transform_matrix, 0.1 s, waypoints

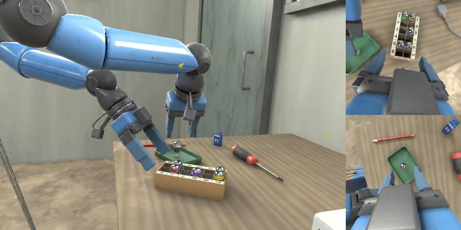R 555 -42 94, 9 46 -88, 98 -20 0, 55. L 455 -123 64, 50 -44 -75, -66 -75 1, 94. Camera 255 -646 286, 41 89 -21, 91 -41 3
right matrix: 0.176 0.980 0.094 0.555 0.867 -0.199 0.458 -0.042 0.467 0.001 -0.884 0.094; gripper: 0.055
left matrix: 0.566 -0.657 0.498 0.455 -0.487 -0.754 -0.441 -0.123 0.665 0.007 -0.747 0.064; gripper: 0.094

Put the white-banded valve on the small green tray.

right matrix: 0.175 0.980 0.091 0.550 0.867 -0.198 0.457 -0.064 0.466 -0.001 -0.885 0.124
left matrix: 0.565 -0.657 0.499 0.438 -0.487 -0.754 -0.441 -0.109 0.666 0.007 -0.746 0.093
